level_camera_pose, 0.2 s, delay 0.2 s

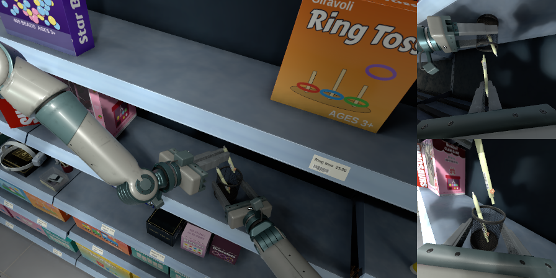R 137 699 529, -35 26 90, 93 0 36, 79. L 94 525 489, 75 22 62, -66 17 73, 9. Camera 752, 7 69 72, 99 -11 0
R534675382465526590593500536079 L524631372575522562434517573009

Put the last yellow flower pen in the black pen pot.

R534675382465526590593500536071 L527642372574533559435511575000
